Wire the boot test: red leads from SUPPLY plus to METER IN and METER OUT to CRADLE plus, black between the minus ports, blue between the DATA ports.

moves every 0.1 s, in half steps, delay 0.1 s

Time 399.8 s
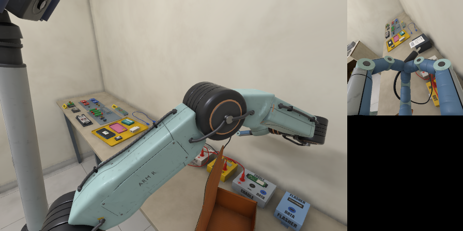C526 R563576401440527576552585512001t500491633i505503630m492506633e522535330

R550504474482526520500
R548506470482526520500
R546510468482524522500
R543512466482524522500
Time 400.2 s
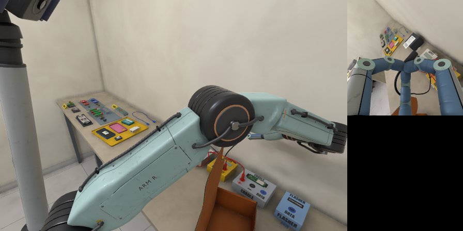C526 R573577396450529582541591493001t500491633i505503630m492506633e524536325

R541518466482524522500
R535522467482524522500
R533528467482524522500
R530532471482522522500
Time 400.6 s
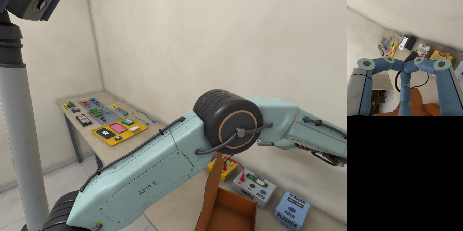C526 R583582388461533586519594472001t500491633i505503630m492506633e526536321

R526540476482522522500
R520544480482522522500
R515546485480522524500
R511552489480522526500
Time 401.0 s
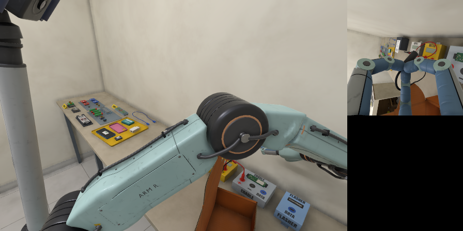C526 R589591382470539587497591458001t500491633i505503630m492506633e527537319

R507554493482522524500
R504554496482520524500
R502554498480520524500
R502556498480522524500
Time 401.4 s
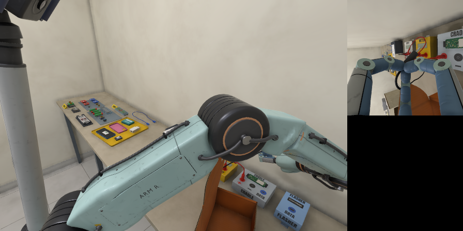C526 R590603381476546585473581449001t500491633i505503630m492506633e528538319

R500554498480522524500m507495495
R498550496480522524500m506495495
R496548498482522524500
R496546500482522524500
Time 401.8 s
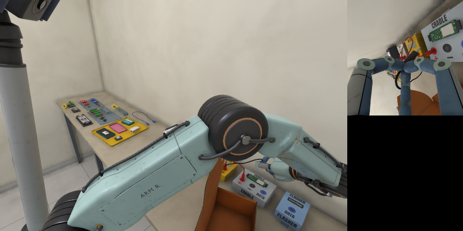C526 R591615380481554582450567445001t500491633i505503630m492506633e528539320

R496544500482522524500
R494540502482522524500
R494536504484522521500
R495530506486520519500
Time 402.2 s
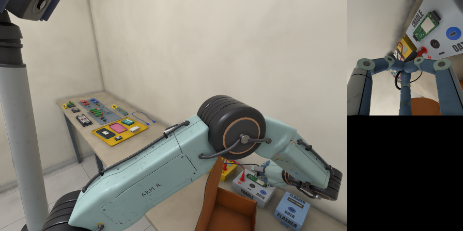C526 R590624381484561578430549447001t500491633i505503630m492506633e528540321

R495522506487516515500
R496514504491510511500
R498508502495506506500
hold
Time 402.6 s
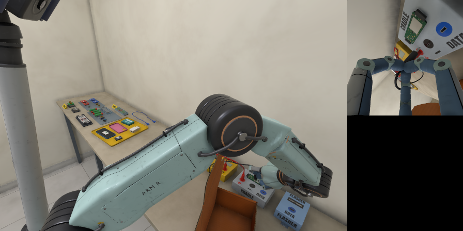C526 R589629382486565574420537452001t500491633i505503630m492506633e528540323

hold
hold
hold
hold
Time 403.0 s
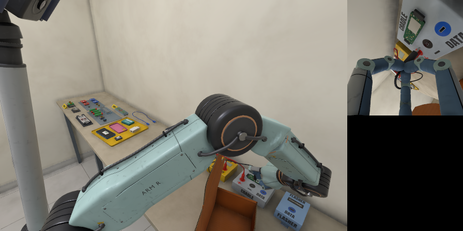C526 R589629382486566574420536452001t500491633i505503630m492506633e528540323

hold
hold
hold
hold
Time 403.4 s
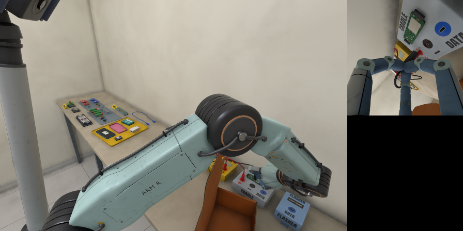C526 R589629382486566574420536452001t500491633i505503630m492506633e528540323

hold
hold
R498506498
R496512496498500502500
R496514494496500504500
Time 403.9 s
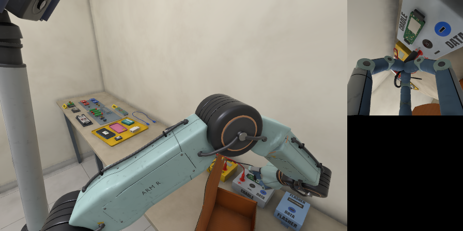C526 R588629382486566574420536452001t500491633i505503630m492506633e528540323

R498512496
R500508498
hold
hold
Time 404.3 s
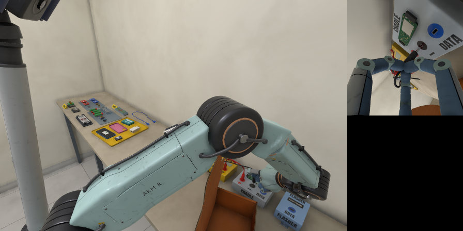C526 R588632381484567573419534452001t500491633i505503630m492506633e528541324

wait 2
R502502496
R504506496
R500506500
R496506502
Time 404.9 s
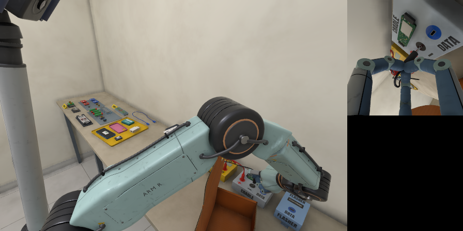C526 R588632380485567573419534452001t500491633i505503630m492506633e529541323

R496506504
R496506504
R498506502
R500506500
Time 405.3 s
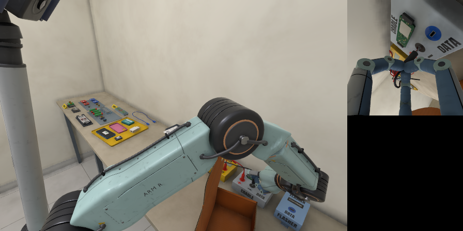C526 R588634381485567573419534452001t500491633i505503630m492506633e529542324

R502506498
R502506498
hold
R500502500i496498498m507495494
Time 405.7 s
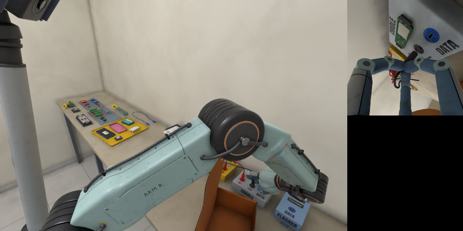C526 R588635381484567573419534452001t500491633i505503630m492506633e529543324

Rt500507496i496497497m508494494
Rt500507495i495497496m509494493
R500504500t500509493i492496494m511492490
R500510500t500510493i492495494m512492490
R500512500
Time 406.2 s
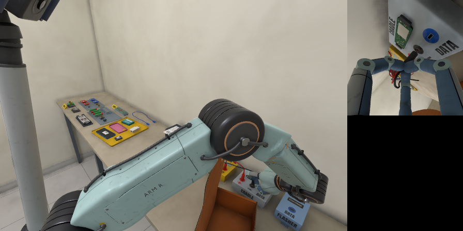C526 R588635381485567573419534452001t500491633i505503630m492506633e529543324

hold
hold
R500508500
R500514500
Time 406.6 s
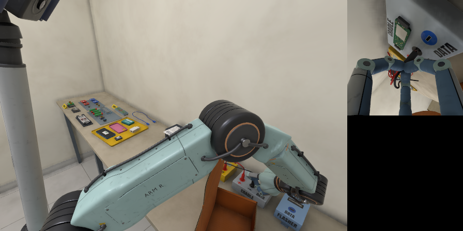C526 R588636381485567573419534452001t500491633i505503630m492506633e530543324

R500518500
R498520500
R498520502
R498522502
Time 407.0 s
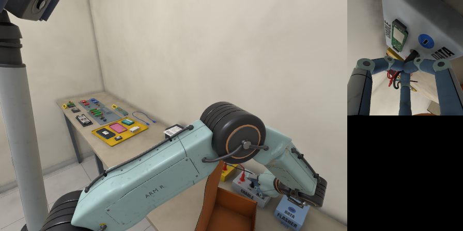C526 R588638381485567573419535452001t500490633i504503630m491505633e530544324

R498522502
hold
R498514502
R498508502
R498502502
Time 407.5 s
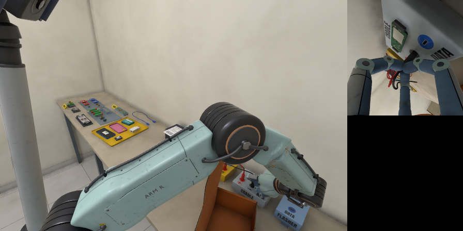C526 R588638380485567573419535452001t500490633i504502629m491505633e531544324

R498498502
R498494502
R498492502
Rm512492490
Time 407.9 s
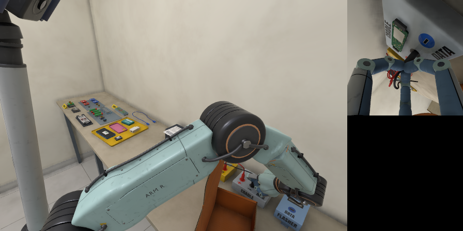C526 R588638381485567573419534452000t500491633i505503630m492506634e530544324

Ri491495493m513491489
Rt500510493
hold
R500500500
hold
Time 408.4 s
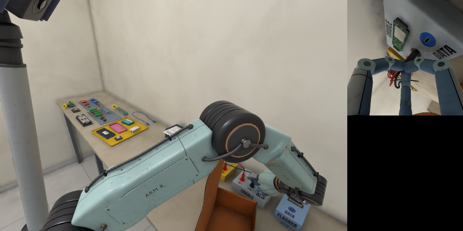C526 R588637381484567573419534452000t500491633i505503631m493506634e530544324

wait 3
Rt500507494i494496495m509493491
Rt500500497i501500499m502497496
Rt500495499i507504502m495501499
Rt500494499i509505502m494502499
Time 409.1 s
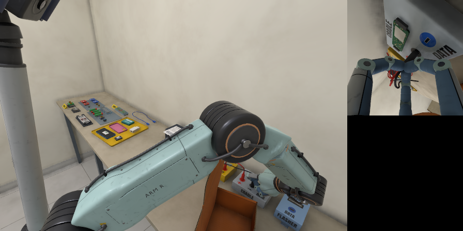C526 R588637381484567573419534452001t500491633i505503630m492506633e530544324

Rt500494500i507504502m493502500
Rm496501500
Rt500499501m499500501
hold
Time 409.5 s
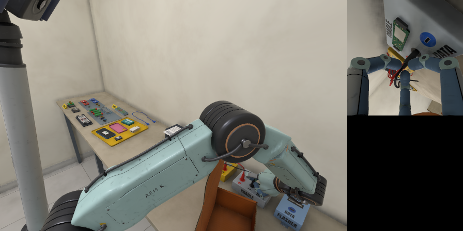C526 R588637381484567573419534452015t500484632i513507632m486508632e530544324

Rm501500500
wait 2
R503484482494500498500t500495500i504503501m496503500
R507466461488500497500i504503500
R513452437480498496500
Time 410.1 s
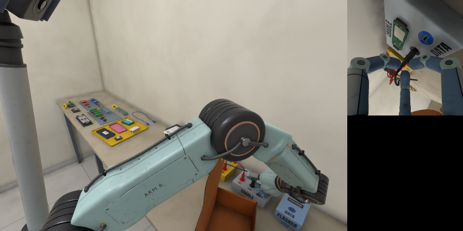C526 R588635378485569571419533451019t500482633i515509633m485509633e529542323

R518448422473496492500i502501500m498501500
R513454443479488484500
R504462474490480477500
R498468496498476472500
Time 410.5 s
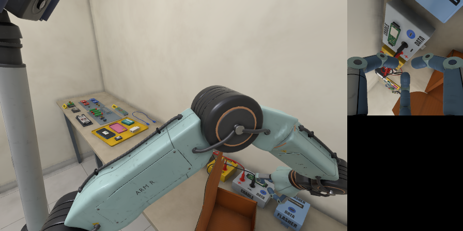C526 R591625365488580559426533441025t500479633i517510633m483510633e525534319

R497472506502474474500
R495472508504474474500
R495470510504474474500
R493468511504474474500
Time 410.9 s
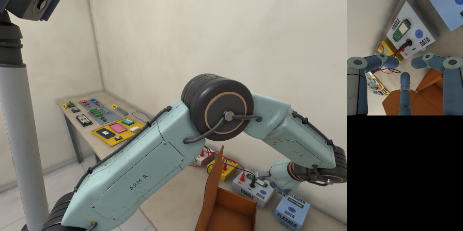C526 R590619366494581558447547429025t500479633i517510633m482510633e520528319

R493468513504474474500
R491466513502474474500
R489466515502474472500
R489466517502474472500
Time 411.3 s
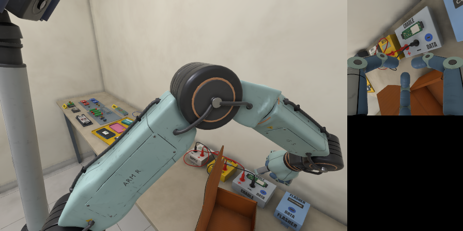C526 R588611369498581559473556422025t500479633i517510633m482510633e514523320

R489470517502474474500
R491470517502474474500
R491472517500474474500
R491472517500474472500
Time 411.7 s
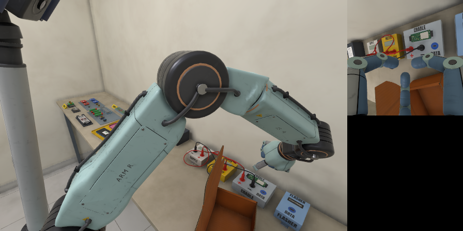C526 R586605372503580560500560420025t500479633i517510633m482510633e509519321

R491472517500474472500
R491470517500474472500
R491472515500476474500
R489470517500476474500
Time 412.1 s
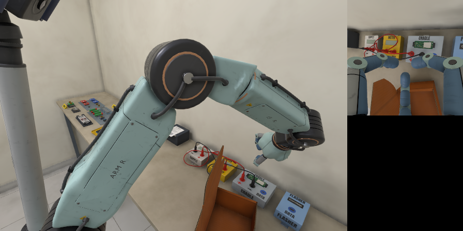C526 R584598376508579560529556422025t500479633i517510633m482510633e503515321

R487470517500474472500
R488472519500476472500
R488474519498476472500
R486476519498474472500
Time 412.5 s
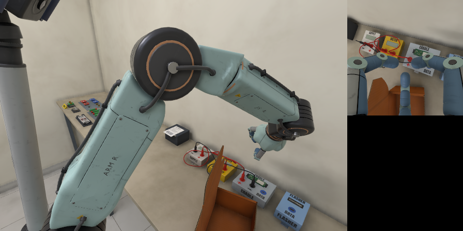C526 R582592380514578562554546430025t500479633i517510633m482510633e498511321

R486476521498474472500
R486476521498474472500
R484478521498476474500
R482480524498476474500
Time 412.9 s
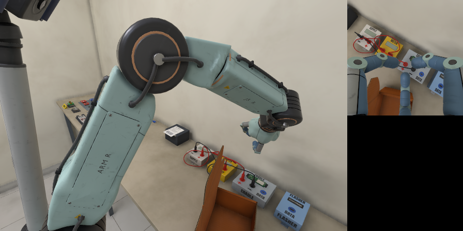C526 R579587385518576563575531442025t500479633i517510633m482510633e492509321

R482480526496474472500
R482482526496474472500
R480484526496474472500
R480486524496476474500
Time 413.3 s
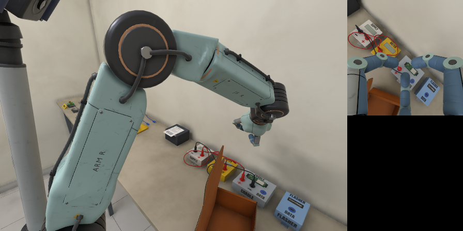C526 R575583390521574564589512457025t500479633i517510633m482510633e488506321

R480486526496474474500
R480490526496474474500
R478492526496474472500
R480492526496476472500
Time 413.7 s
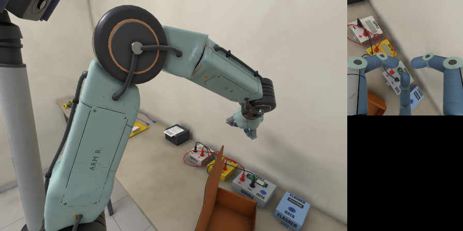C526 R570580396523572566597492476025t500479633i517510633m482510633e484505321

R478492528496474472500
R480494526494474472500
R480494526494474472500
R480494524496476474500
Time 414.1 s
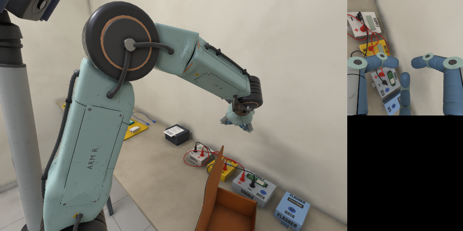C526 R566578402525570567595470495025t500479633i517510633m482510633e481504321

R482496522496478476500
R489498513497486484500
hold
hold
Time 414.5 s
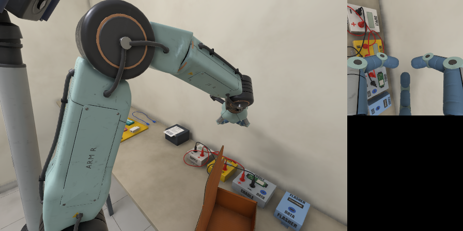C526 R563578406526568569590457509025t500479633i517510633m482510633e479503321

hold
R495498506497492492500
R489498513497484484500
R489498513497486486500
R493498509497490490500
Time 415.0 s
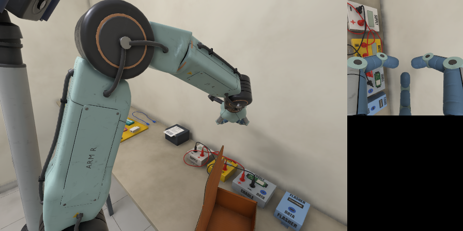C526 R562577407526567569586452515025t500479633i517510633m482510633e478503321

R496498504500494494500
hold
hold
hold
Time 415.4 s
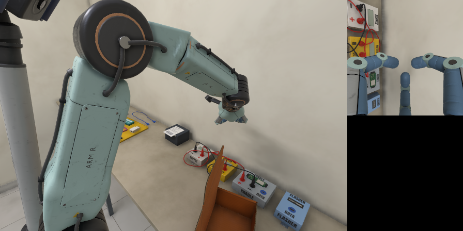C526 R561577408526567570583448519025t500479633i517510633m482510633e478503321

B500501500
B500504500
B500506500
B500509500
B500512500
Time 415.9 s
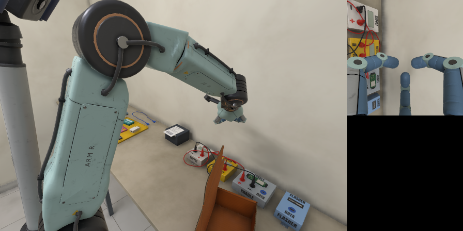C526 R560577409526567570583448519025t500479633i517510633m482510633e477503322

B501514500
B501516500
B501518500
B500521500
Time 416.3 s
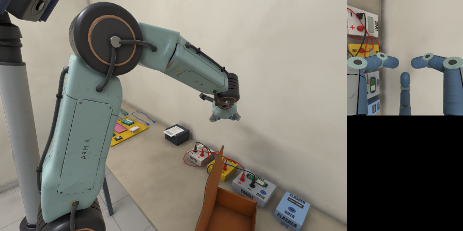C526 R556577414526567570583448519025t500479633i517510633m482510633e473503327

B500523500
B501525499
B501527499
B501529500
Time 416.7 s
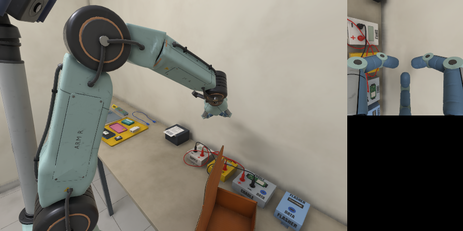C526 R549577422526567570583448519025t500479633i517510633m482510633e467503335

B501531500
B501532500
B501533500
B501535500
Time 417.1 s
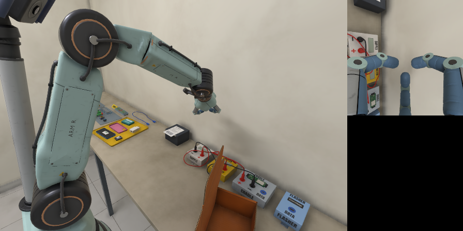C526 R540577433526567570583448519025t500479633i517510633m482510633e458503345

B501537500
B501537499
B501537499
B501538500
